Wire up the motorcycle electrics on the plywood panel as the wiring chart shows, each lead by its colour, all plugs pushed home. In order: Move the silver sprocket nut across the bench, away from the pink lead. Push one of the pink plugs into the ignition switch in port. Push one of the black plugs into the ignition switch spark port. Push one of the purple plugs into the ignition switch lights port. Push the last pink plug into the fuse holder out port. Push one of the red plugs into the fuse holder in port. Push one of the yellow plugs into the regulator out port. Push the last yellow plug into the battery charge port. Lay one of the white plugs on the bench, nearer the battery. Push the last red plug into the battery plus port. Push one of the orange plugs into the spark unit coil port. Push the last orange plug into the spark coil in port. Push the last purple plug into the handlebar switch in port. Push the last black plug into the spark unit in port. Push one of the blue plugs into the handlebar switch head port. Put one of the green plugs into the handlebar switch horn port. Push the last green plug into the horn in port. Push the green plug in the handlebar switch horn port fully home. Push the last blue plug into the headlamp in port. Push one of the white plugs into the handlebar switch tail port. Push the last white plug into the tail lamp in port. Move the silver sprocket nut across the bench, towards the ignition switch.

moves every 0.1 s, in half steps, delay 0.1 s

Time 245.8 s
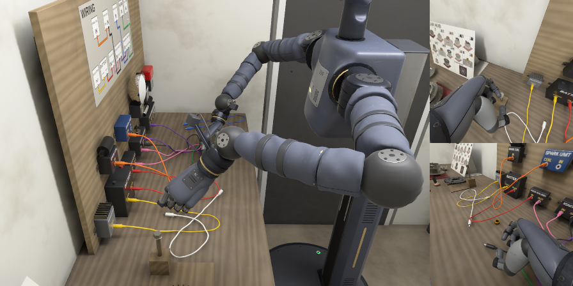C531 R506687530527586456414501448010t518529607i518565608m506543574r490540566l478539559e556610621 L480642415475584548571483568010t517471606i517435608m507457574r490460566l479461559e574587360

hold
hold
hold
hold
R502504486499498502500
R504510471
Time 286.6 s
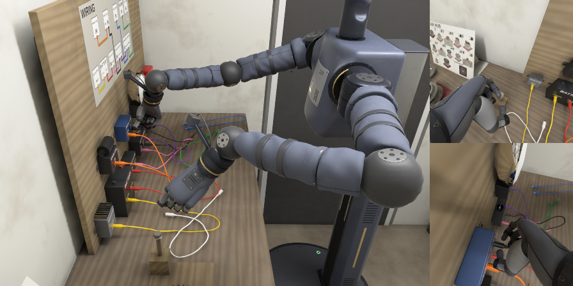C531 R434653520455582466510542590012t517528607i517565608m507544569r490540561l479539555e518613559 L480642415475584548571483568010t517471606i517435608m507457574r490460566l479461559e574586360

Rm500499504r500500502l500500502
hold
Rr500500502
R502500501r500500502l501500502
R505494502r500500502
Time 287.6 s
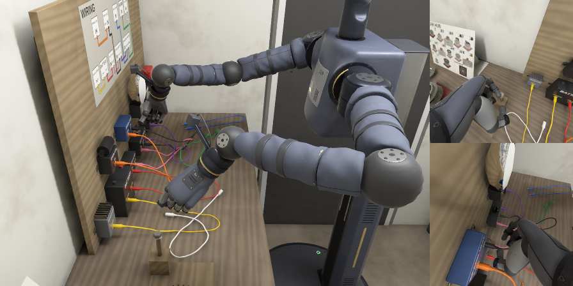C531 R443647523455583467510542590011t517529606i517565608m507543574r490540566l479539560e520615568 L480642415475584548571482568010t517471606i517435608m507457574r490460566l479461559e574586360

R575502558516486503500e532522585
R567512570518484504500e539516590
R559520579517484501500e544512588
R553526583516484503500e551510586
R546528582518484504500e556506584
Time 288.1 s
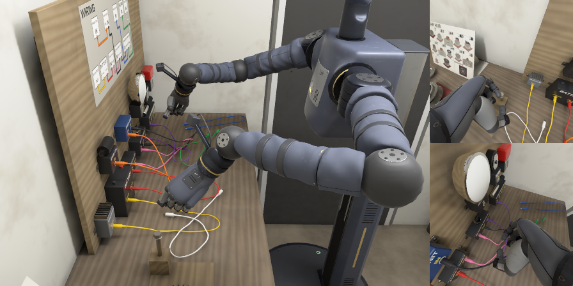C531 R461651543456586474495527596011t517529606i517565608m507543574r490540566l479539560e531620592 L480642415475584548571483568010t517471606i517435608m507457574r490460566l479461559e574586360

R543530585517484506500e560500582
R540532586515484505500e565496580
R538532587515484505500e569492575
R536534586513486506500e572486569
R534536585513488506500
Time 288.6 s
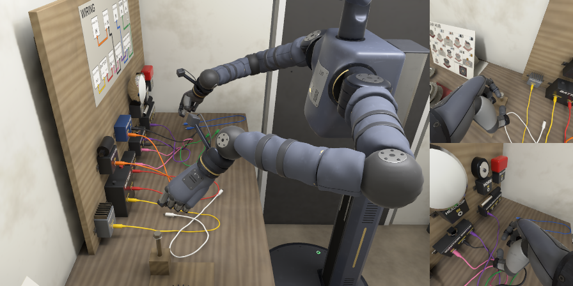C531 R471660567454587480480512597011t517529606i517565608m507543574r490540566l479539560e549618613 L480642415475584548571483568010t517471606i517435608m507457574r490460566l479461559e574587360

R531536586513488506500
R530538586510488507500
R530542586508488506500
R527544587509492504500
R525546586505496502500e553472528
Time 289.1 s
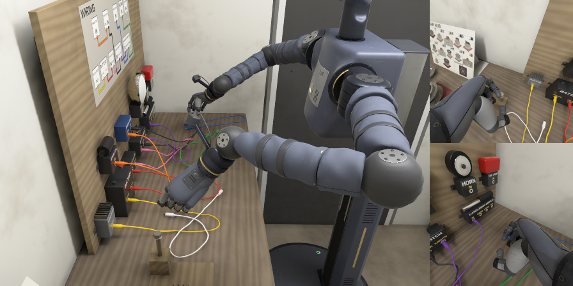C531 R479671591452586483469501595011t517529606i517565608m507543574r490540566l479539560e569613626 L480641415475584548571483568010t517471606i517435608m507457574r490460566l479461559e574587360

R525550581e545472522
R522550573
R517546560
R512540541
R507532523
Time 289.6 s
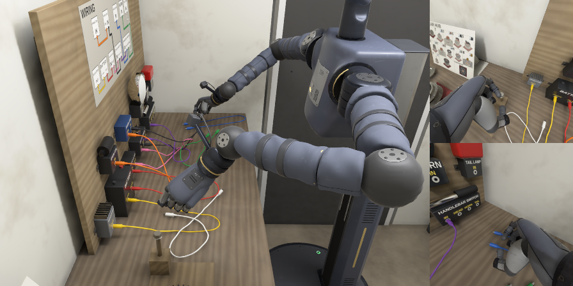C531 R484684609452586483468501595011t517529606i517565608m507543574r490540566l479539560e577609630 L480642415475584548571483568010t517471606i517435608m507457574r490460566l479461559e574586360

R502522510
R501510503
hold
hold
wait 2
R484504502
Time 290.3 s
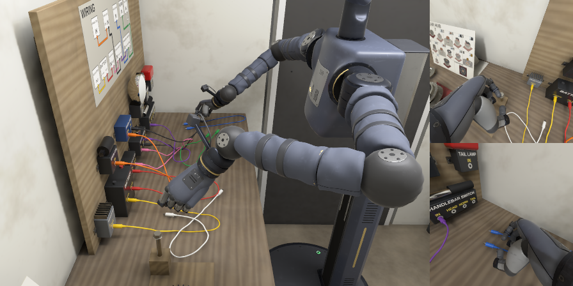C531 R484687610452586483468501595011t517529606i517565608m507543574r490540566l479539560e577610630 L480642415475584548571483568010t517471606i517435608m507457574r490460566l479461559e574586360

R470510504
R465530504
R467548505502500501500
R479546502
R496532500
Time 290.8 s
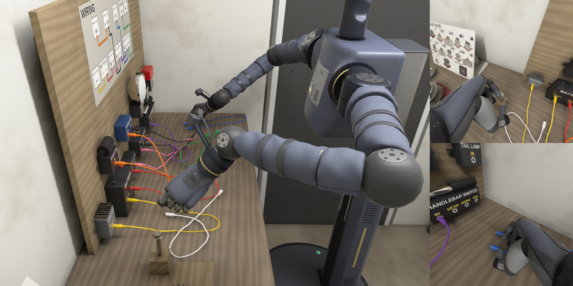C531 R477693611451586484468500595011t517529606i517565608m507543574r490540566l479539560e572616626 L480642415475584548571483568010t517471606i517435608m507457574r490460566l479461559e574586360

R502522501e494506495
R502518501
R500514500
R501512498
hold
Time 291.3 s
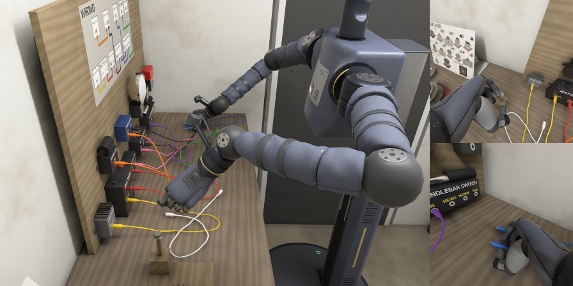C531 R476700611451586484468500595011t517529606i517565608m507543574r490540566l479539560e570619624 L480642415475584548571483568010t517471606i517435608m507457574r490460566l479461559e574586360

hold
Rt500504500i500496500
hold
Ri501495500
Rt500502500i501495500
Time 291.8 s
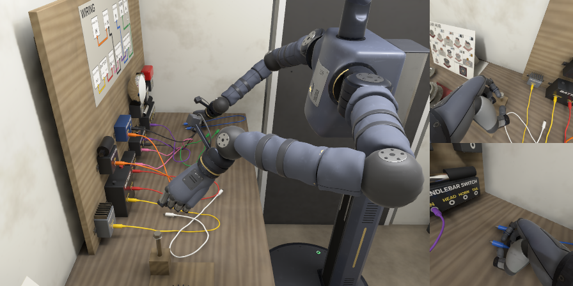C531 R476701611451586484468500595006t518532606i518562608m507543574r490540566l479539560e570619624 L480642415475584548571483568010t517471606i517435608m507457574r490460566l479461559e574586360

Ri501495500
Rt500502500i500495500
Rt500500501i499500500
Rt500504499i500496498m500500499r500500499l500500499
Rt501509496i502491495m500500497r500500497l500500497
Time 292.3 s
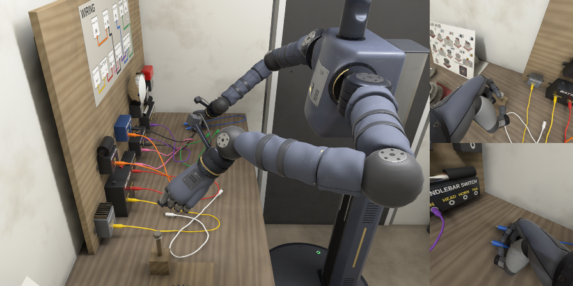C531 R476701611451586484468500595002t518533606i518558608m507543574r490540566l479539560e570619624 L480642415475584548571483568010t517471606i517435608m507457574r490460566l479461559e574586360

Rt501512494i502488494l501500497
Rt501508496i502492496m500500497r500500497l501501497
Rt500504498i501495498m500500497r500500497l501501497
Rm500500497r500500497
Rm500500497r500500497l500500498
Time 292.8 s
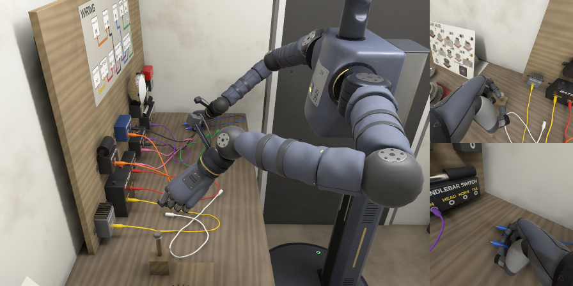C531 R476701611451586484468500595000t518535606i519556608m507543569r490540561l479540555e570619624 L480642415475584548571483568010t517471606i517435608m507457574r490460566l479461559e574586360

Rm500500497r500500497l500500498
R500494500
R500488500m500500497r499501498l500501498
R497482501
R500478500
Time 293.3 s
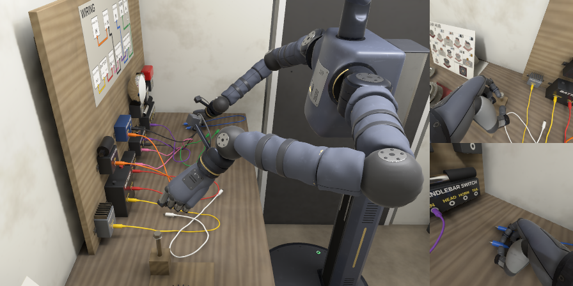C531 R476699611451586484468500595000t518535606i519556608m507543564r490541557l479541552e571618625 L480642415475584548571483568010t517471606i517435608m507457574r490460566l479461559e574586360

R500472500m500501499r500501499l500501499
R500472500
R500482500
Rm500501499r500502499
hold
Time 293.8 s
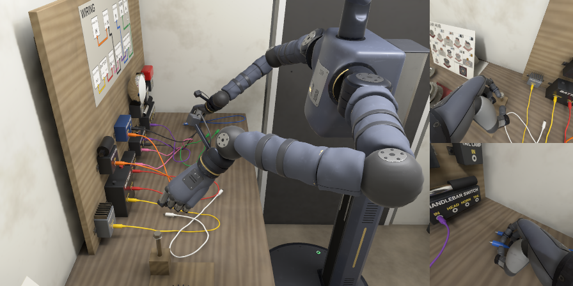C531 R476693611451586484468500595001t518535606i519556608m507544563r490542556l478542551e572616626 L480642415475584548571483568010t517471606i517435608m507457574r490460566l479461559e574586360

hold
R497474501496502498500
R496448500491506496500
R484434502483514494500t500505498i501494497
R470436499475520493500i501495497
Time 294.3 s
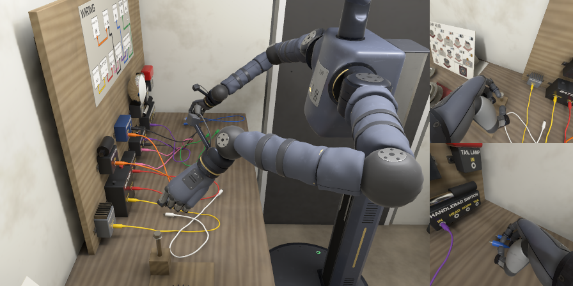C531 R475684611452586481474507596001t517535606i519556608m507545562r490543555l478542551e572612628 L480641415475584548571483568010t517471606i517435608m507457574r490460566l479461559e574586360

R457458498470522493500
R448488499470522493500e457506483
R435514499469522495500t501506497i501494496e441516471
R426528500471522496500t501507497i501493496
R430536499477516496500t501506497i501494497
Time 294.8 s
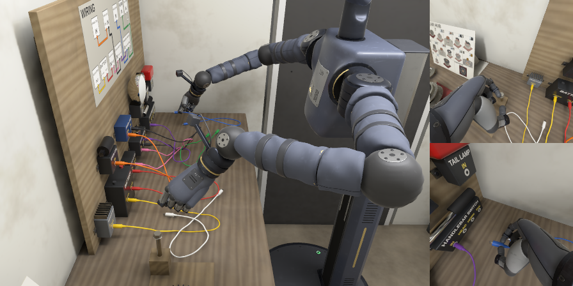C531 R459682610452581467495536593001t517535606i519556608m507545562r490543555l478542551e559615621 L480642415475584548571483568010t517471606i517435608m507457574r490460566l479461559e574587360

R438538501485512500500t501507497i501493496
R451530502t502508496i502492495
R466522502t502509496i502491495
R478516501t501511495i502490494
R485510500t501509496i501491495
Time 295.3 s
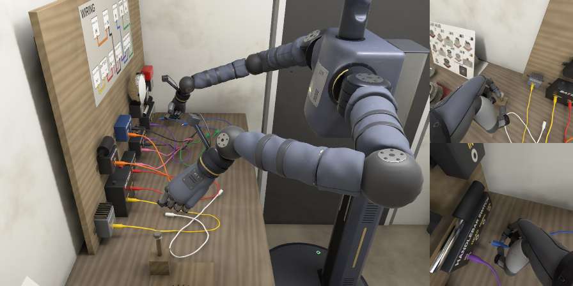C531 R447689610450579464500542591001t518535606i519556608m507545562r490543555l478542551e549620612 L480642415475584548571483568010t517471606i517435608m507457574r490460566l479461559e574587360

Rt501506497i501494497
Rt501504498i501495498
hold
Ri501495497
hold
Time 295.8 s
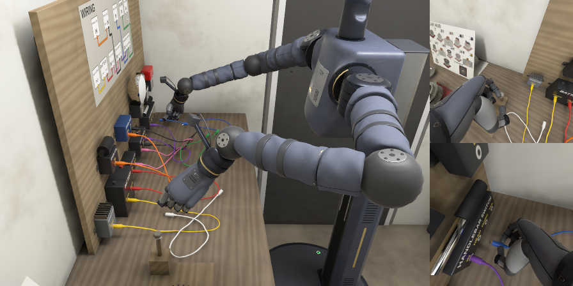C531 R445690610450579464500542591001t518535606i519556608m507545562r490543555l478542551e547621610 L480642415475584548571483568010t517471606i517435608m507457574r490460566l479461559e574587360

hold
R491502500499504497500
R483502499499506497500
R479502497499508497500
R480504500499508497500
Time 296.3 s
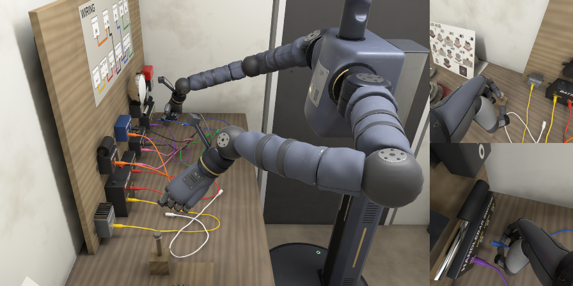C531 R442690610450579466505542590001t518535606i519556608m507545562r490543555l478542551e544621607 L480642415475584548571483568010t517471606i517435608m507457574r490460566l479461559e574587360

R483502499
R489500500
R491498500
R493498501
R494500499
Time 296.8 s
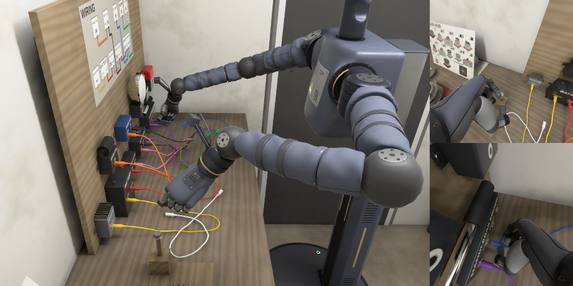C531 R439690610450579466507543590001t518535606i519556608m507545562r490543555l478542551e540621603 L480642415475584548571483568010t517471606i517435608m507457574r490460566l479461559e574587360

R494500499
R495498502
R495498502
Rt501505497
R496500500t501507497i501493497
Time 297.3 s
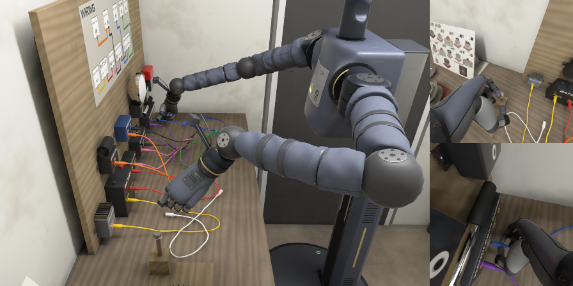C531 R438690610450579466506542590001t517535606i519556608m507545562r490543555l478542551e539621602 L480641415475584548571483568010t517471606i517435608m507457574r490460566l479461559e574587360

Ri501492496
Rt502509496i501491495
Rt503510495i502490494
Rt503511494
Ri502489493
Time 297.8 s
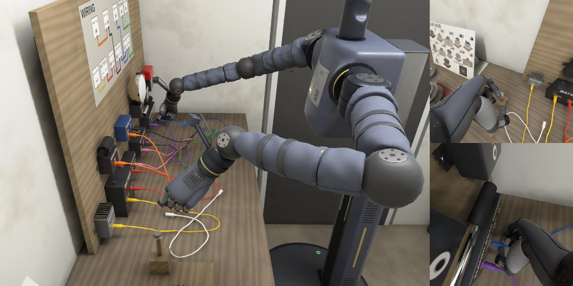C531 R438690610450579466507542590001t517535606i520556608m507545562r490543555l478542551e539621602 L480641415475584548571483568010t517471606i517435608m507457574r490460566l479461559e574587360

hold
R496498498
hold
Rt502512494i496489494
Rt502511495i496490495
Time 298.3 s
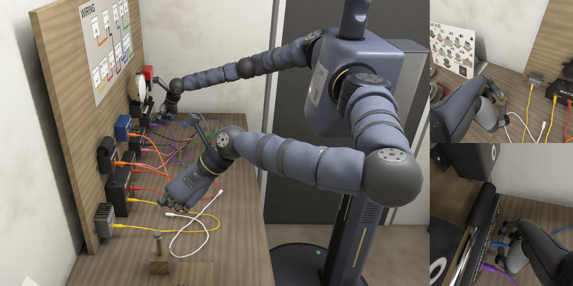C531 R438690611450580467507542590001t516535606i525555608m507545562r490543555l478542551e539621602 L480641415475584548571483568010t517471606i517435608m507457574r490460566l479461559e574587360

Rt502509496i495492496
R497500492t503507497
R497502497t503506497i499493496
R496504498
hold
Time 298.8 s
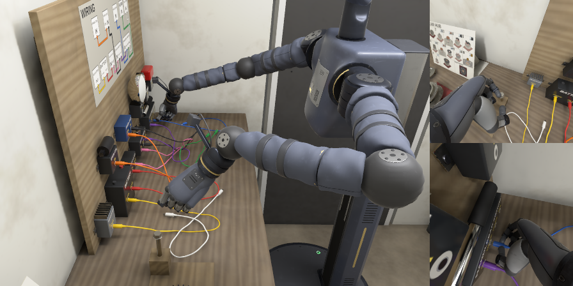C531 R437690610449579466507543590000t516535606i519556609m507545562r490543555l478542551e538621601 L480641415475584548571483568010t517471606i517435608m507457574r490460566l479461559e574587360

Rt502505498i501494497
hold
Rm500500501
Rr500500501
Ri501495497l500500501
hold
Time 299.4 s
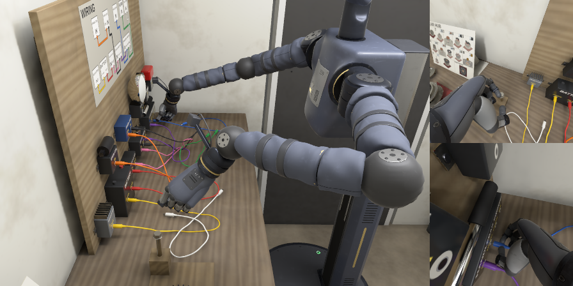C531 R437690610449579466506543590001t516535606i519556609m507545563r490543556l478542551e538621601 L480641415475584548571483568010t517471606i517435608m507457574r490460566l479461559e574587360

Rm500500501
Rt502508497i501492496m500499502r500499501l501499501
R497500501t503514493i503486492
R495498502t504521488i504480486
R488498501t505521487i505480485m500501499r500500499
R485498500l500501499
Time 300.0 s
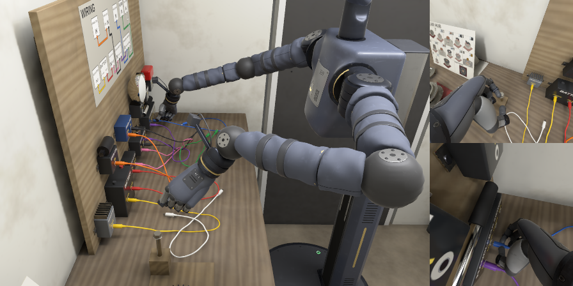C531 R437690610450580466506542590000t515535606i519556609m507544565r490542557l479541552e537621600 L480641415475584548571483568010t517471606i517435608m507457574r490460566l479461559e574587360

R483498499t505521487m500501498r499501499
R478498499
R477498498
R475496497
R476498496 L496502498
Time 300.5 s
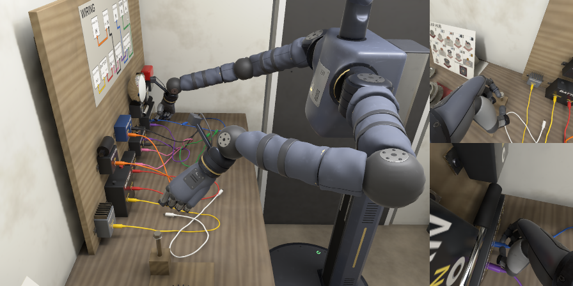C531 R435690610450580466507542590000t513536606i518556609m507545563r489543556l478542551e535620597 L480641415475584548571483568010t517471606i517435608m507457574r490460566l479461559e574587360

R473496497
hold
R479498497
R488498497
R496500498
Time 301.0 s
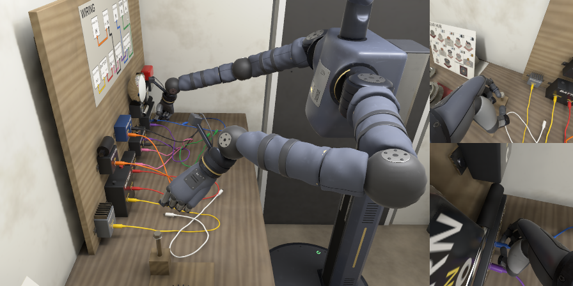C531 R434690610450580467507542590000t511536605i518556609m507545563r489543556l478542551e534620595 L480641415475584548571483568010t517471606i517435608m507457574r490460566l479461559e574587360

R504502500
R511502500 L497502501
R509500500t507520488i505480485r500500499
R508500501t505516491i504484489l500500499
R508500501t505517490i504483488 L502498501
